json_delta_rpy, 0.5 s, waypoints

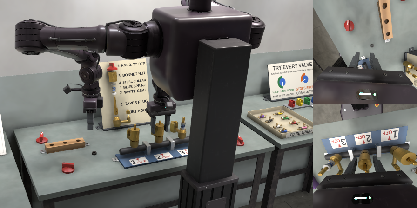R 263 4 107, 0 0 -100, 5 100 0, 48. L 301 284 156, 0 0 -100, 93 -38 0, 32. Base. Camera -1121 741 896, 82 -42 -40, -43 -90 6

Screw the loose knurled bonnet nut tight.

{"right": {"position": {"x": -0.9, "y": 0.3, "z": -0.4}, "rotation": {"roll": -0.1, "pitch": 0.1, "yaw": -2.1}, "grip": 0.27}, "left": {"position": {"x": -0.2, "y": 0.3, "z": 0.0}}, "base": {"forward": 0.2, "left": 0.1, "turn_left": 0.0}}
